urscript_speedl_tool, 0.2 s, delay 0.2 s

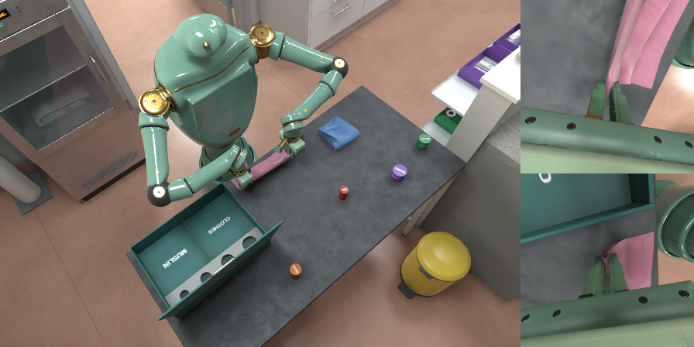R -174 1334 729, 0 100 -1, -61 1 80, 9. L 35 1333 870, 0 100 -1, -59 1 81, 9. Base. Camera 1398, -6 86 50, 100 8 0

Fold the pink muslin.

speedl(in_tool([-0.001, 0.012, -0.104, -0.01, 0.01, -0.02]), a=5) # right
rq_move(242) # right
speedl(in_tool([0.001, 0.032, -0.101, 0.01, 0.00, -0.06]), a=5) # left
rq_move(244) # left
set_base([0.000, 0.000, 0.00])
